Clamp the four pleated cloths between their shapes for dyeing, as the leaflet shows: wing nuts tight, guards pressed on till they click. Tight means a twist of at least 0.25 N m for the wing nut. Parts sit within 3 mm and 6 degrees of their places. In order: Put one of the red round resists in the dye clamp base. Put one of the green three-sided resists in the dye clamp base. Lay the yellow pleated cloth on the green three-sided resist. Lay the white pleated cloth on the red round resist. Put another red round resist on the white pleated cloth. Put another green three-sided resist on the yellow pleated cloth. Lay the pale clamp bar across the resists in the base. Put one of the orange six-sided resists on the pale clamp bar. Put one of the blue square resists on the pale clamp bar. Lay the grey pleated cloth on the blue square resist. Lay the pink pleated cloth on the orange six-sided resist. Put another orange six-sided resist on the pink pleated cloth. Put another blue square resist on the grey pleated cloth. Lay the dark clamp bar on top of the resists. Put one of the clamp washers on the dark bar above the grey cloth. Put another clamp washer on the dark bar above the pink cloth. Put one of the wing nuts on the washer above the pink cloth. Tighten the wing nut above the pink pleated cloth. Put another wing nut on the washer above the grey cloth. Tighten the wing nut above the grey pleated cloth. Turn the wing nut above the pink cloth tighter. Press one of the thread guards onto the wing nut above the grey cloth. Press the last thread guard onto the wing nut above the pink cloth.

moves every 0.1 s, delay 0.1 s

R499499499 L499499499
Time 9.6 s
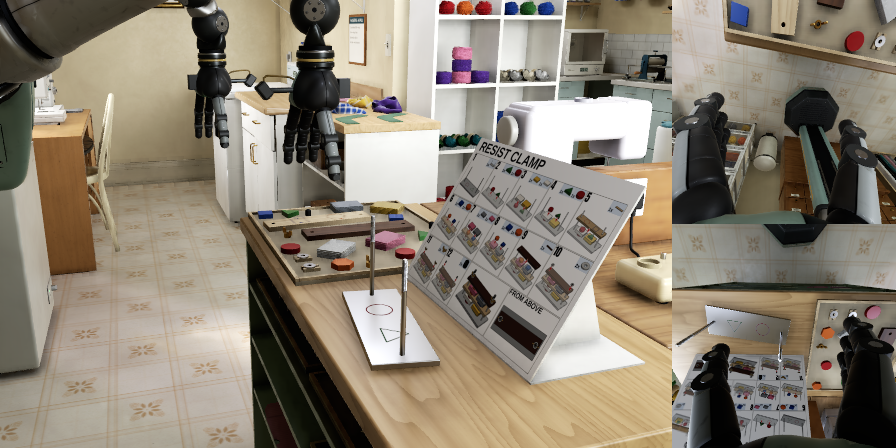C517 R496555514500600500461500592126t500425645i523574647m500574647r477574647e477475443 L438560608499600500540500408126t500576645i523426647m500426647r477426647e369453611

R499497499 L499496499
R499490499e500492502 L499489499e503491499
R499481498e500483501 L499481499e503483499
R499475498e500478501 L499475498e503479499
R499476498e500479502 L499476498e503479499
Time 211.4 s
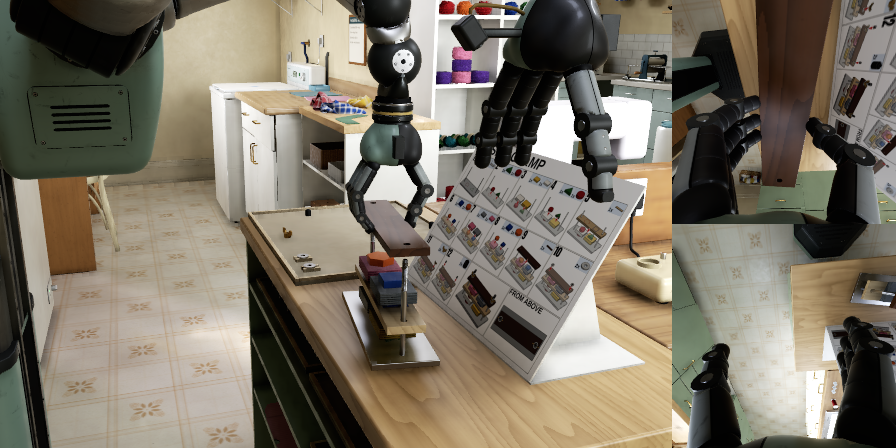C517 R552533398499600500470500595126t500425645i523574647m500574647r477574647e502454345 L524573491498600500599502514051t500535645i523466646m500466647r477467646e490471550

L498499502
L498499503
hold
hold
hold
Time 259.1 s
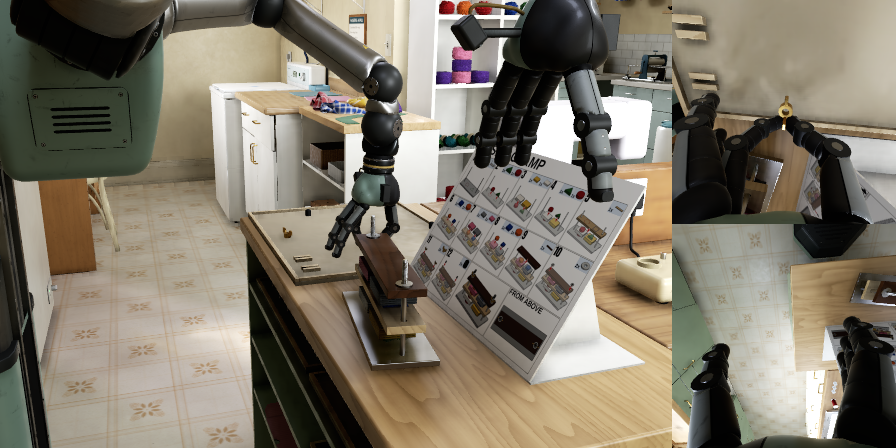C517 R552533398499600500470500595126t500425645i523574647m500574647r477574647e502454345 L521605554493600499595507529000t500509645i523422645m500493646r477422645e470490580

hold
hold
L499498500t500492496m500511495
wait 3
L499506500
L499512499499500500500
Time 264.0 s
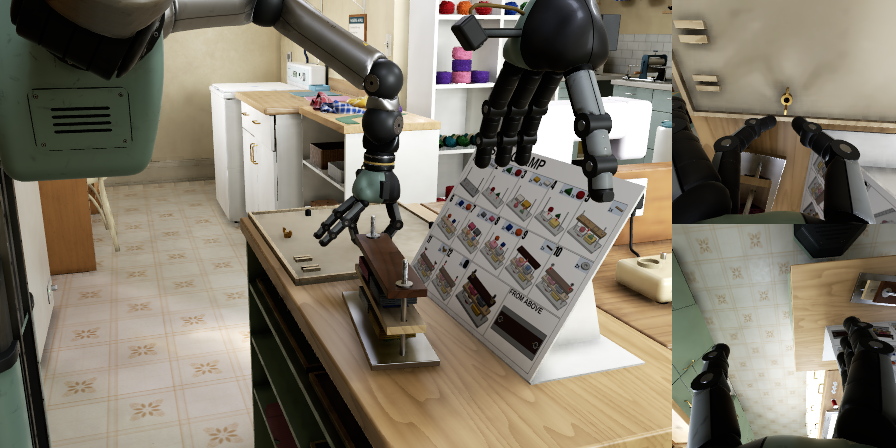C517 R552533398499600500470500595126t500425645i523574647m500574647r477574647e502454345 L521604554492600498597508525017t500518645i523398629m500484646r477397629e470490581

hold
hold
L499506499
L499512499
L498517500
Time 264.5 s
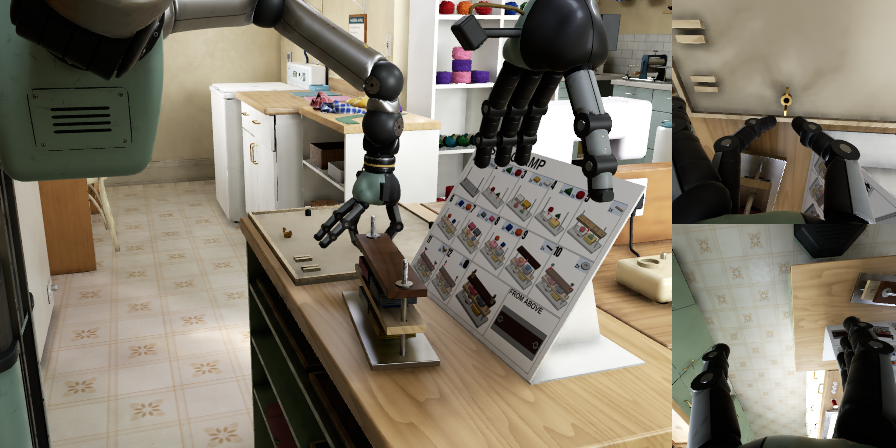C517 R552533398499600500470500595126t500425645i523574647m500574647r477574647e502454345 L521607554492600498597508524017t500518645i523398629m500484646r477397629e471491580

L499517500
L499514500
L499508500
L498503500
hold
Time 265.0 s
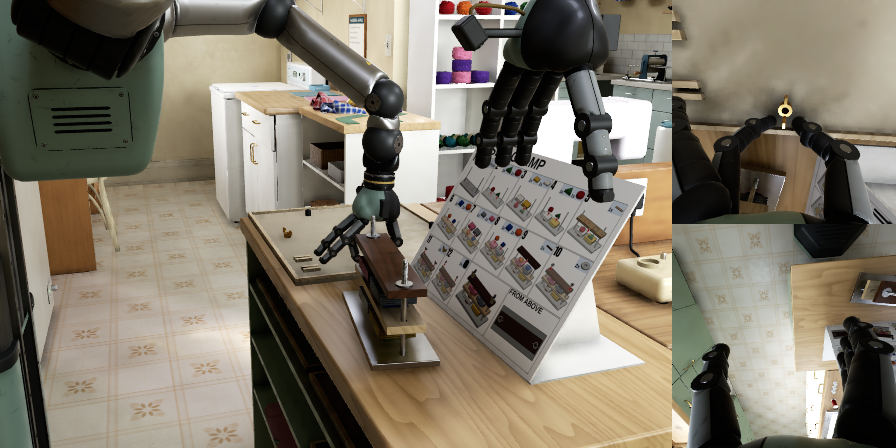C517 R552533398499600500470500595126t500425645i523574647m500574647r477574647e502454345 L521612554492600498597508524017t500518645i523398629m500484646r477397629e472495579

Lt500501500
hold
Lt500498500m500501500
Lt500495500m500504500
hold
Lt500495500m500504500
Lt500495500m500504500
Lt500495500m500504500
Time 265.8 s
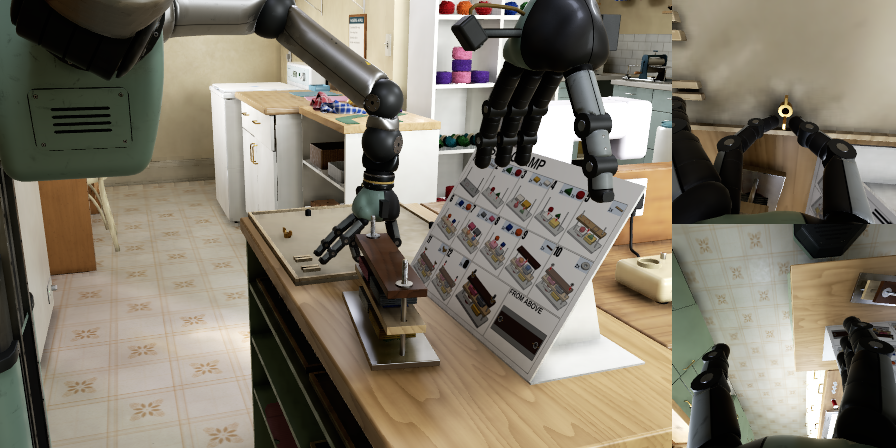C517 R552533398499600500470500595126t500425645i523574647m500574647r477574647e502454345 L521613554492600498597508524009t500514645i523398629m500488646r477397629e472495579

Lt500495500m500504500
Lt500495500m500504500
Lt500495500m500505500
Lt500498499i500500501m500504498
Lt500496498i500503503m500509496r500502502
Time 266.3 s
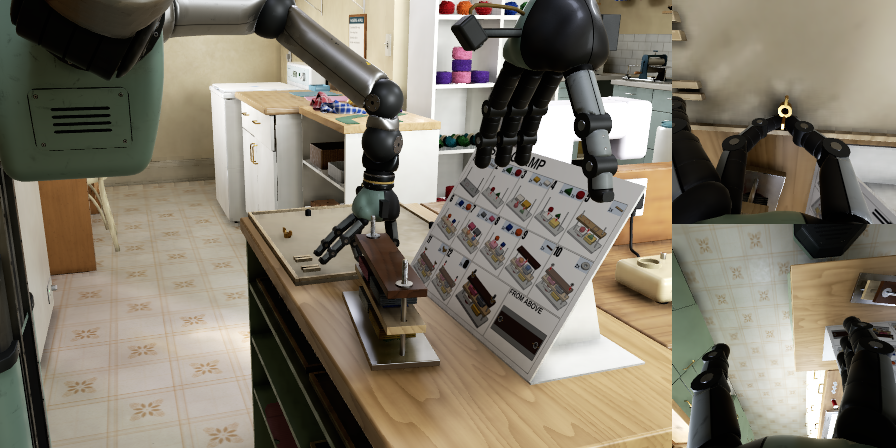C517 R552533398499600500470500595126t500425645i523574647m500574647r477574647e502454345 L521612554492600498597508524000t500509645i523398629m500491647r477397629e472495579

Lt500493496i500506505m500513493r500506505
Li500506505r500508506
Lt500491496i500506505m500513494r500507506
Li500506505r500506505
Li500507505r500507505
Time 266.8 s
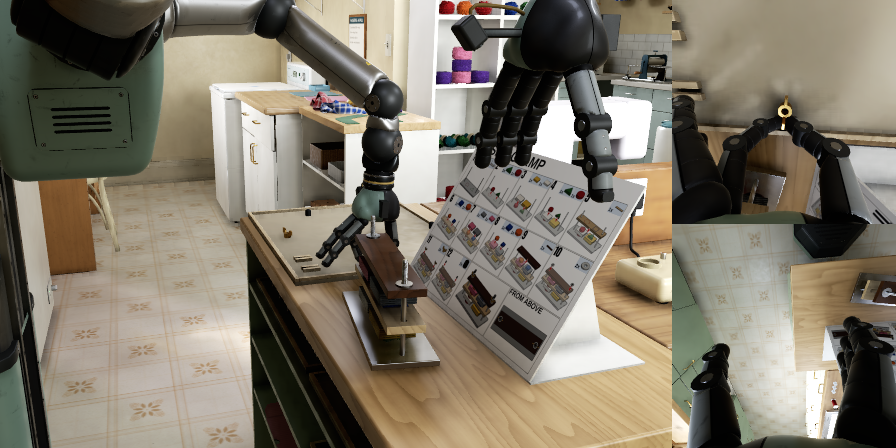C517 R552533398499600500470500595126t500425645i523574647m500574647r477574647e502454345 L521613554492600498597508524000t500509645i523404635m500492646r477405635e472495579

Li500507505
L499498500i500507504
L499493500i500507504r500504502
L499485500r500504502
L499473498500502500500i500506503r500505503
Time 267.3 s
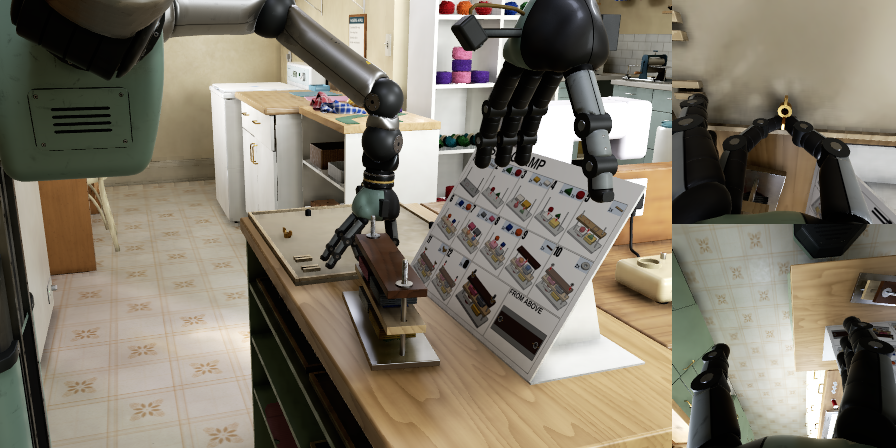C517 R552533398499600500470500595126t500425645i523574647m500574647r477574647e502454345 L521611554492600498597508524000t500508645i523414641m500492646r477413641e471494580

L498461495500505500500r500505503
L497452486500512500500
L495450478500520500500i500504502r500502501
L494453470500528500500
L493459466500533501500
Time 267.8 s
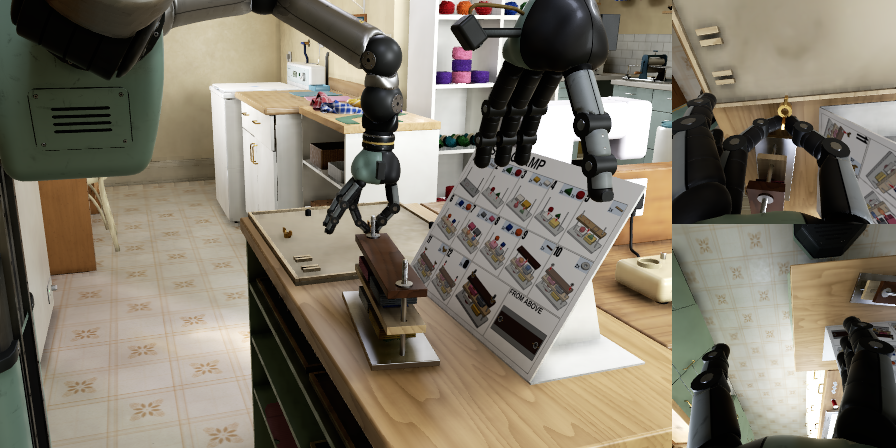C517 R552533398499600500470500595126t500425645i523574647m500574647r477574647e502454345 L520586545493600501600507495000t500508645i523421645m500492646r477418644e469479579

L493463463500535501500e511471482
L493468463500534500500e510472481
L493470464500534500500i500501500r500501500
L492474467500532500500
L494481471500528500500
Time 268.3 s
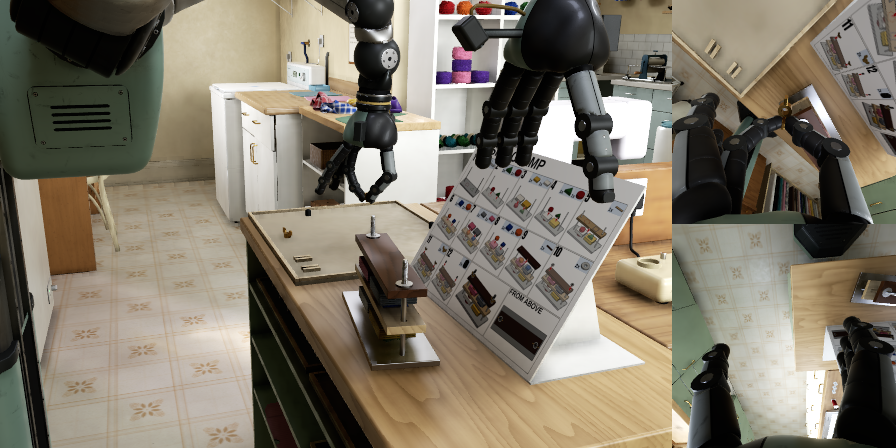C517 R552534398499600500470500595126t500425645i523574647m500574647r477574647e502454345 L517570527494600505581508441000t500508645i523422645m500492646r477419644e473465570

L495491478500522501500r500503501
L497500487500513501500
L498506496
L498506501499500500500
hold
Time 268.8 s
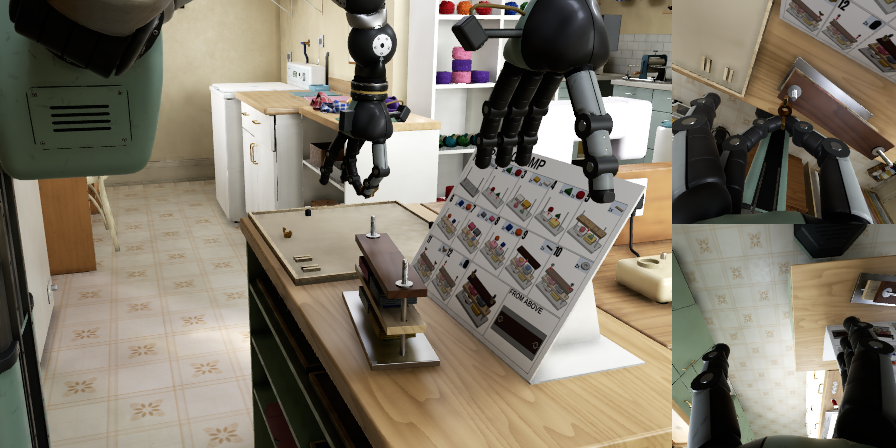C517 R552534398499600500470500595126t500425645i523574647m500574647r477574647e502454345 L515568519495600506562508422000t500508645i523423645m500492646r477422645e476464566

hold
L499499500
L500500499
L502505495
L504509492
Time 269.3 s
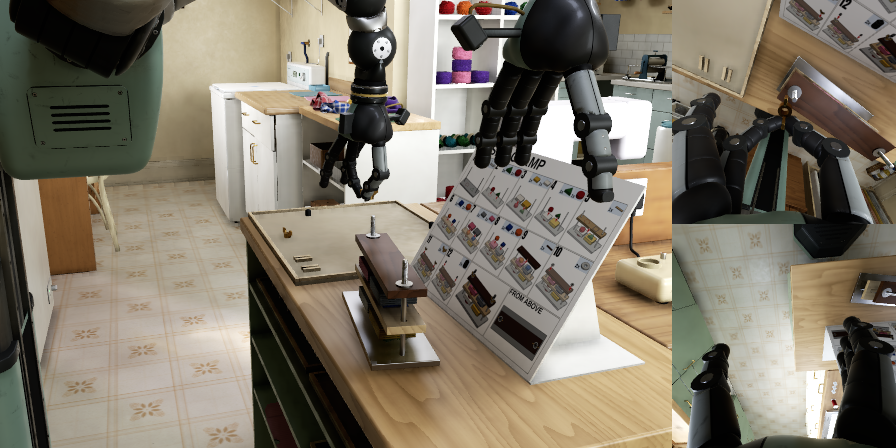C517 R552533398499600500470500595126t500425645i523574647m500574647r477574647e502454345 L516569519495600506562508422000t500508645i523423645m500492646r477422645e477465565

L503510495
L501509499
L499507500
L498505500
L498504501
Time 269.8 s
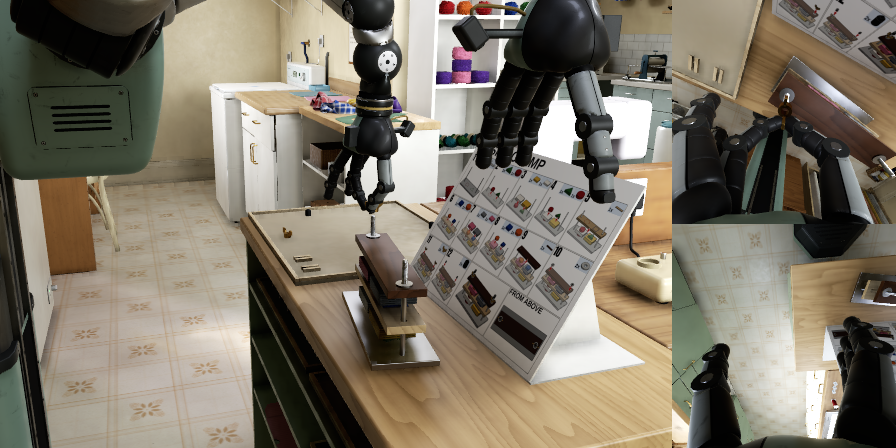C517 R552533398499600500470500595126t500425645i523574647m500574647r477574647e502454345 L517574516495600506562508422000t500508645i523423645m500492646r477422645e480468564

L499503501
L499502500
L499502500
L498502501
L498501501
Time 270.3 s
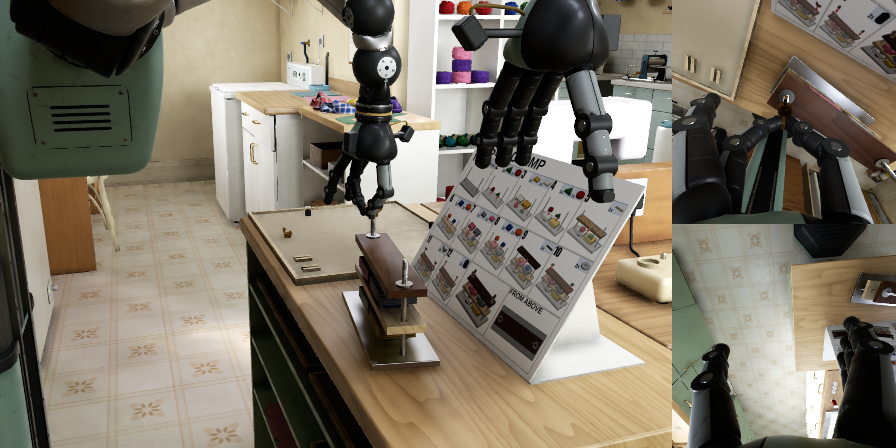C517 R552533398499600500470500595126t500425645i523574647m500574647r477574647e502454345 L517576516495600506562508422000t500508645i523423645m500492646r477422645e480469564

hold
hold
L498497500
L497494500
L498493500
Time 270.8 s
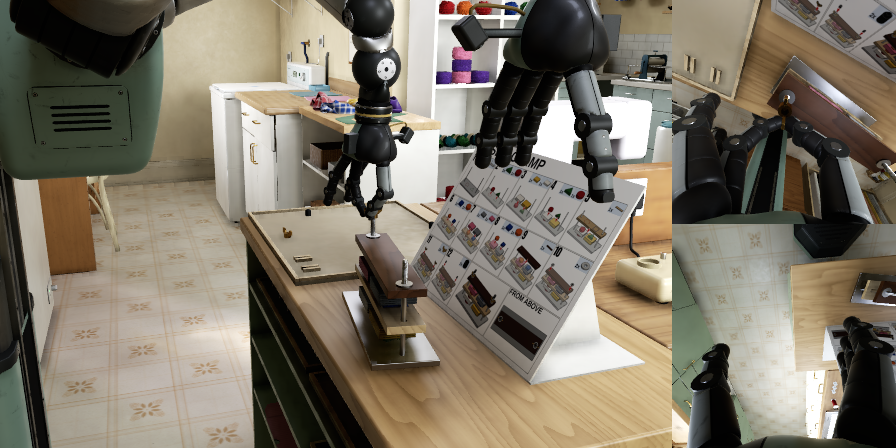C517 R552533398499600500470500595126t500425645i523574647m500574647r477574647e502454345 L517576516495600506562508422000t500508645i523423645m500492646r477422645e480468564

L498495500
hold
L499499501
hold
hold
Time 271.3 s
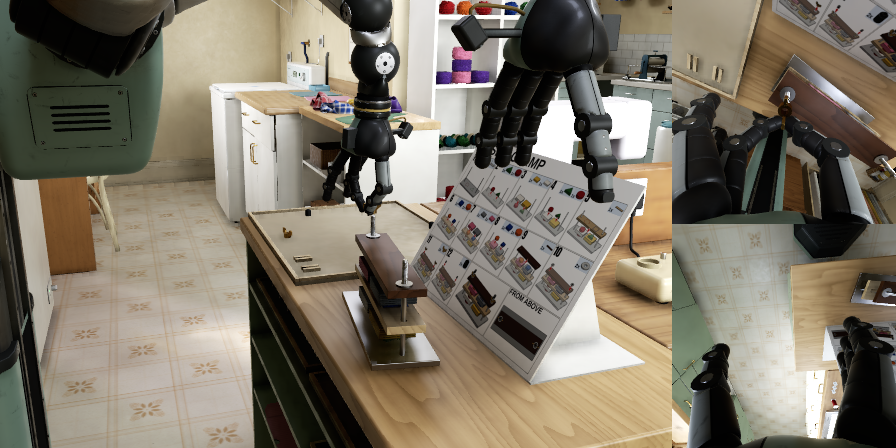C517 R552533398499600500470500595126t500425645i523574647m500574647r477574647e502454345 L517574516495600506562508422000t500508645i523423645m500492646r477422645e479468564

hold
hold
hold
L498500501
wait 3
L498492501
L497486505500497500500
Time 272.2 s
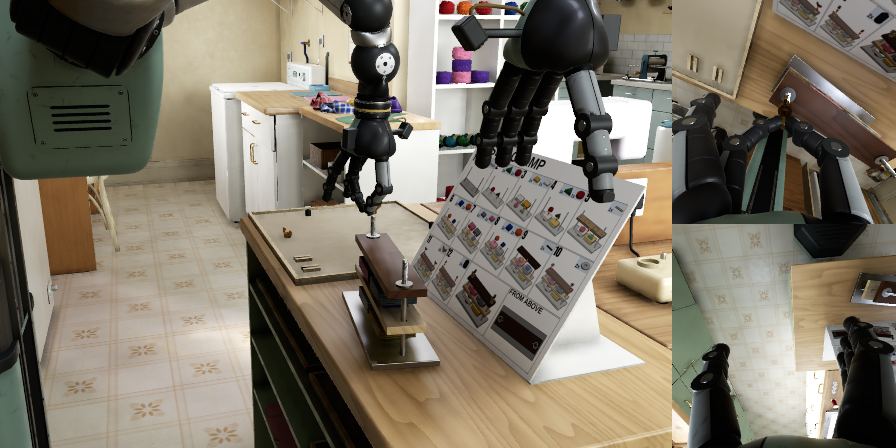C517 R552534398499600500470500595126t500425645i523574647m500574647r477574647e502454345 L516573517495600506562508422000t500508645i523423645m500492646r477422645e479467564

L490493518500486499500e487497513
L483506533500474500500e479506527
L482518544500466500500e476517533
L486526547500462500500e477523531
L499529546500461500500e483523523
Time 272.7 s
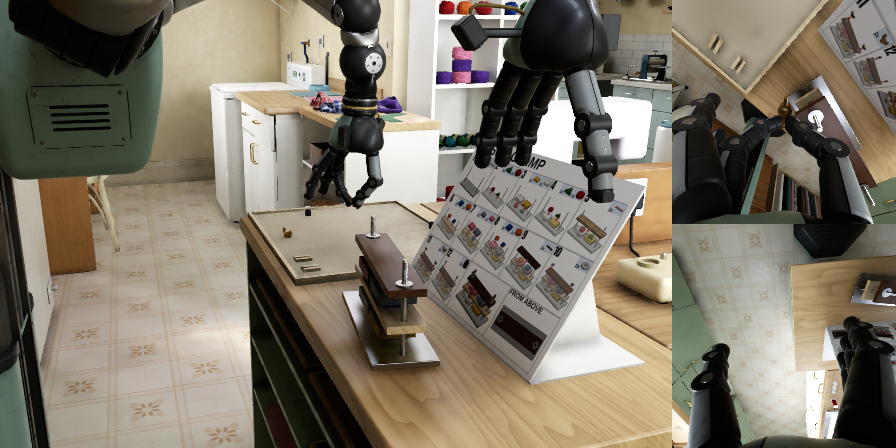C517 R552533398499600500470500595126t500425645i523574647m500574647r477574647e502454345 L510578534493600503591508460000t500508645i523423645m500492646r477422645e468472578

L512529543500462500500
L522533539500463500500
L524536534501467500500
L519538523501477499500
L510536512500488499500
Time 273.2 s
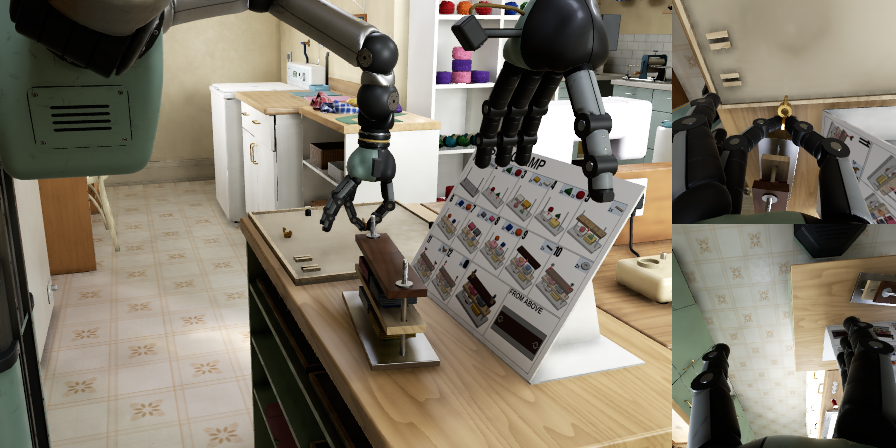C517 R552534398499600500470500595126t500425645i523574647m500574647r477574647e502454345 L520597553492600499598508520000t500508645i523423645m500492646r477422645e468486581

L503526504500496499500
L500515501
L499506499
L499501499
hold
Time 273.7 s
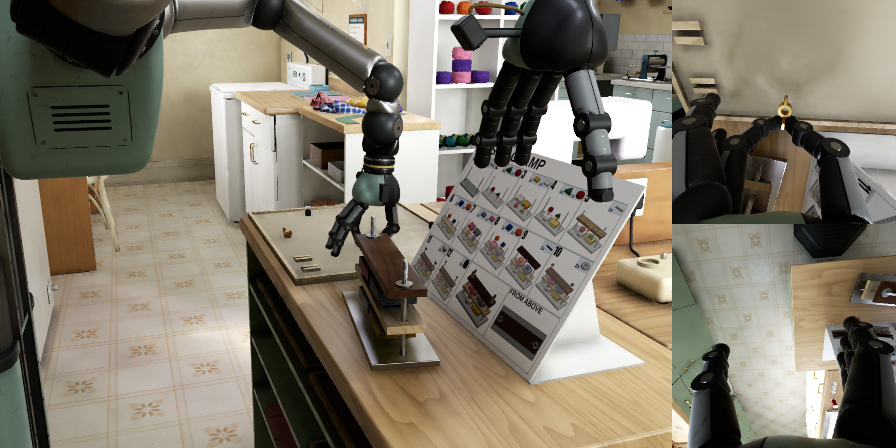C517 R552533398499600500470500595126t500425645i523574647m500574647r477574647e502454345 L521605554493600498597508524000t500508645i523423645m500492646r477422645e470491581

hold
hold
hold
L499505500
L499511500500499500500
L499514500
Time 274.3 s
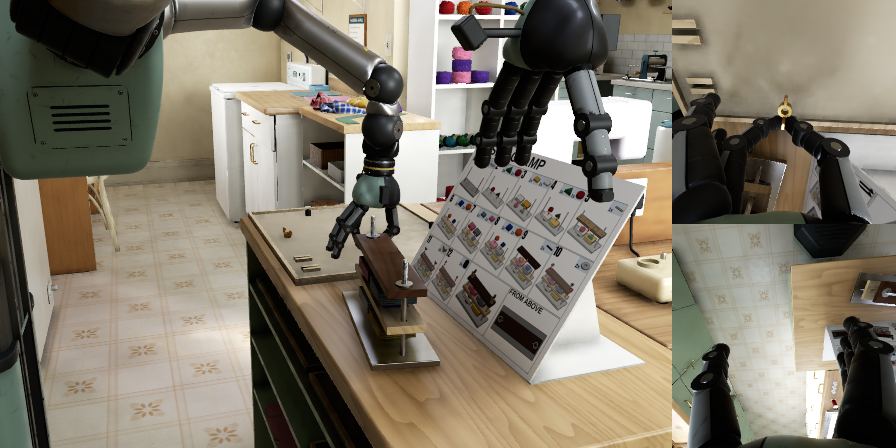C517 R552533398499600500470500595126t500425645i523574647m500574647r477574647e502454345 L521608554492600498597508524000t500508645i523423645m500492646r477422645e471493580

L499514500
L498511500
L498506500
hold
hold
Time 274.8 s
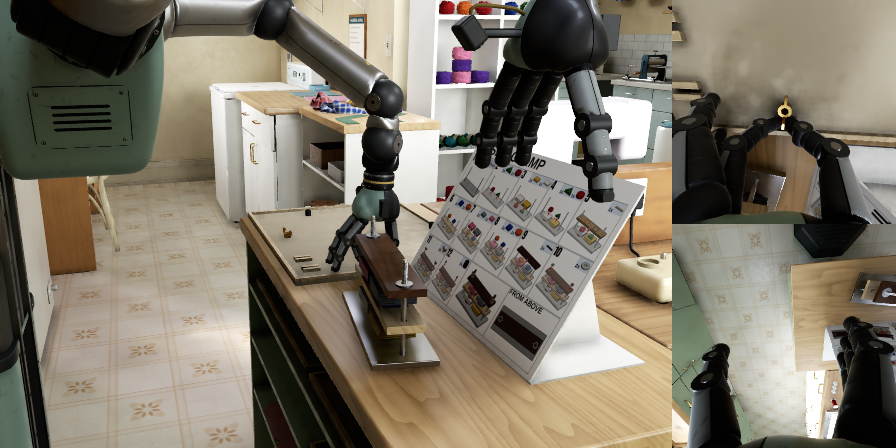C517 R552533398499600500470500595126t500425645i523574647m500574647r477574647e502454345 L521613554492600498597508525000t500508645i523423645m500492646r477422645e471496580

hold
Lt500496498m500506498
Lt500501500m500501500
Lm500499500
Lt500501500
Lm500499500
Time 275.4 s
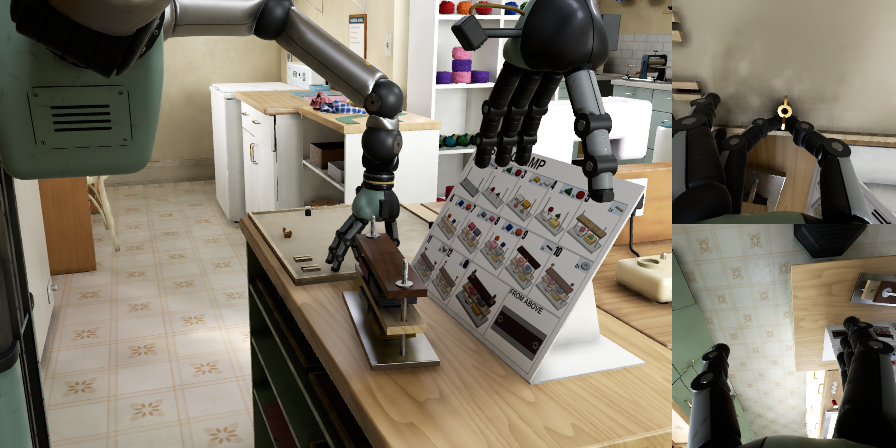C517 R552533398499600500470500595126t500425645i523574647m500574647r477574647e502454345 L521613554493600498597508525002t500510645i523423645m500490647r477422645e471496580

L499500500t500501500
Lt500505500i500498499m500495500r500498499
Lt500510500i500488494m500492500r500488494
Lt500511500i500486492r500486492
Lt500510500i500486492m500496500r500486492
Lt500508500i500487491m500499500r500487491
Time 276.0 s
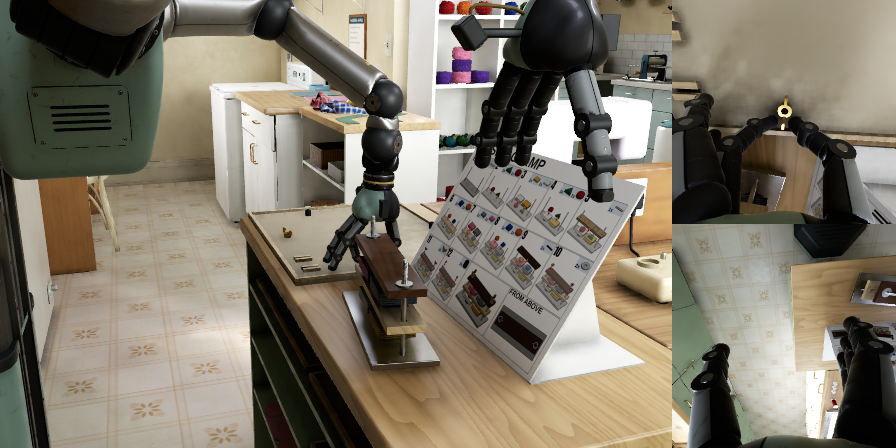C517 R552533398499600500470500595126t500425645i523574647m500574647r477574647e502454345 L521613554493600498597508525016t500517644i523412640m500483647r477412640e471496580

Li500490492r500489492
Li500491493r500492493
Lt500502501r500495496
Lt500501501
Lt500500501
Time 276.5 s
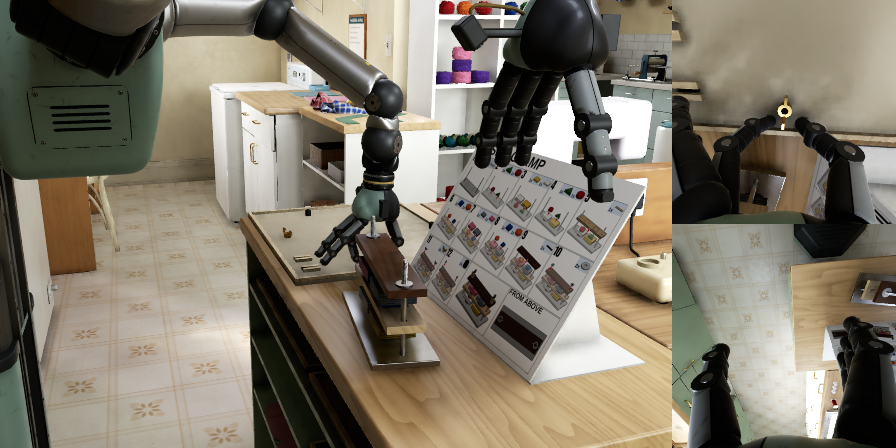C517 R552533398499600500470500595126t500425645i523574647m500574647r477574647e502454345 L521613554493600498597508525021t500522644i523398629m500483647r477397629e471496580

Lt500499501
L499497500e503496498
L499493500t500498501
L499487500t500498500
L498481499t500497500
L498481499
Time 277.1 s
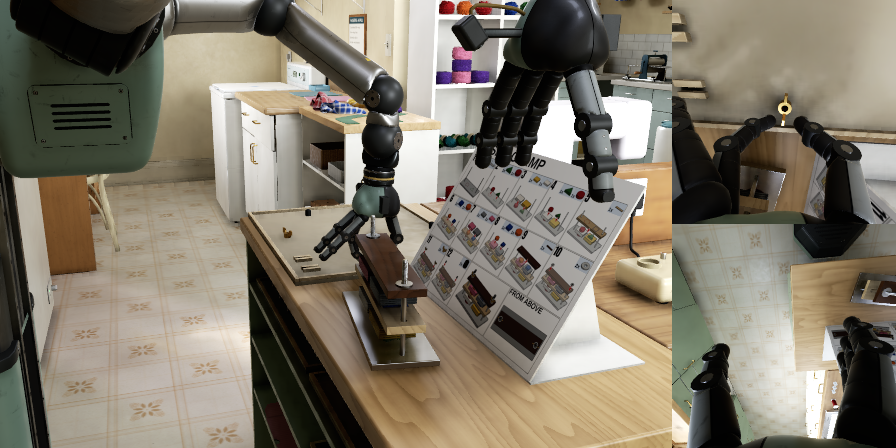C517 R552534398499600500470500595126t500425645i523574647m500574647r477574647e502454345 L521609554493600498597507525019t500520645i523398629m500483647r477398629e471492580

L499486500
L499492500
hold
L499499501
hold
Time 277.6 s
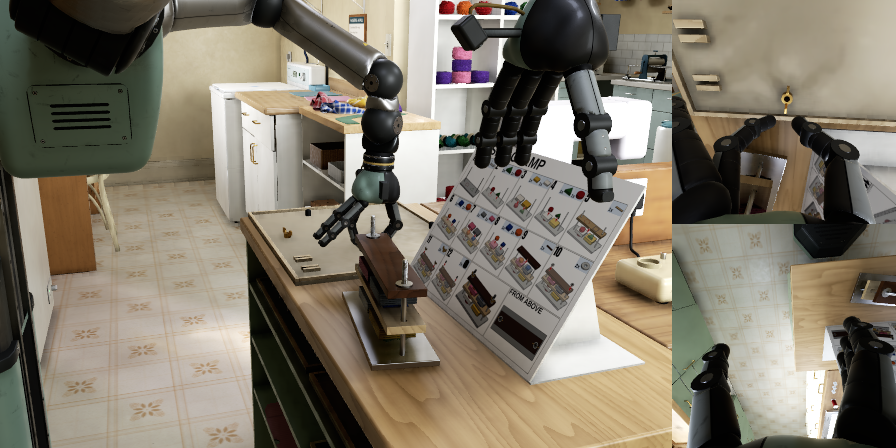C517 R552533398499600500470500595126t500425645i523574647m500574647r477574647e502453345 L521604554493600498597508525018t500518645i523398629m500483647r477398629e470490581

hold
L499499500500501500500t500501500
L499499501500502500500
L499499501500502500500
hold
hold
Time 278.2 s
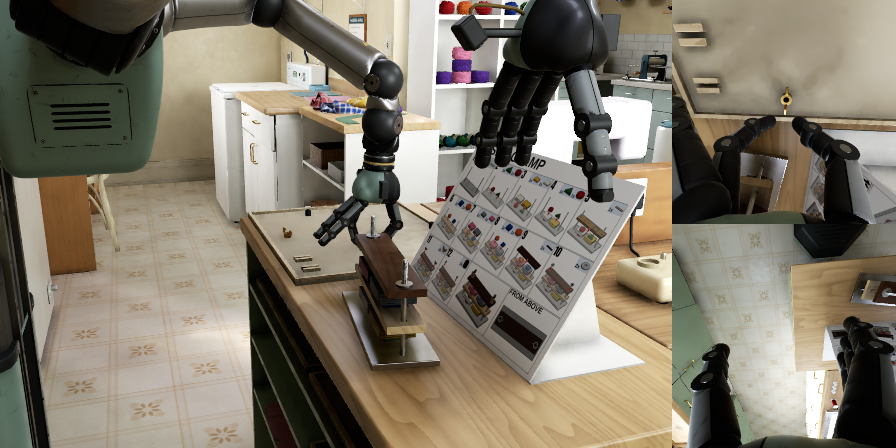C517 R552533398499600500470500595126t500425645i523574647m500574647r477574647e502453345 L521604554492600498597508522018t500519645i523398629m500483647r477398629e470490581

L498506500
L498512499
L498517500
L499518500
L499514500
